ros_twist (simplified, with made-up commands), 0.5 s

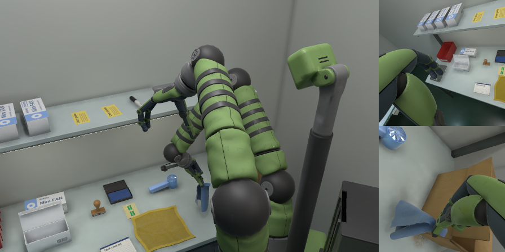R 387 -425 178, -55 0 -83, 19 -97 -13, 0, tips 16 35 146, 15 49 145, 6 36 68. L 361 -13 708, 0 0 -100, -100 0 0, 118, tips 15 27 141, 23 -110 144, 6 -110 144. Camera 14 813 1283, 28 -80 -53, -94 -34 1

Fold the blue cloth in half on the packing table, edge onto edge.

right_twist: {linear: {x: 0.061, y: -0.066, z: -0.102}, angular: {x: 0.16, y: -0.07, z: -0.04}}
right_gripper: {position: 0.000}
right_thumb: {thumb_x: 0.000, thumb_y: 0.000, thumb_z: 0.000}
right_index: {index_x: 0.000, index_y: 0.000, index_z: 0.000}
right_middle: {middle_x: 0.000, middle_y: 0.000, middle_z: 0.000}
left_twist: {linear: {x: 0.000, y: 0.000, z: 0.000}, angular: {x: 0.00, y: 0.00, z: 0.00}}
left_gripper: {position: 0.118}
left_thumb: {thumb_x: 0.000, thumb_y: 0.000, thumb_z: 0.000}
left_index: {index_x: 0.000, index_y: 0.000, index_z: 0.000}
left_middle: {middle_x: 0.000, middle_y: 0.000, middle_z: 0.000}
